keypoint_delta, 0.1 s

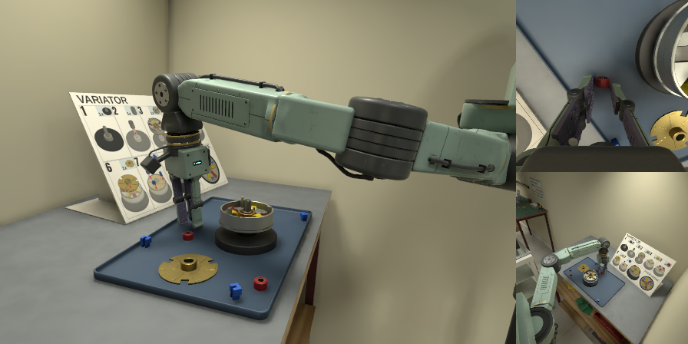R -121 240 634, 10 99 9, 66 0 -75, 25. Base. Camera 273, 1 22 98, 100 -5 0

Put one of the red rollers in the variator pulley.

R509490499480500490498500512 B500500500
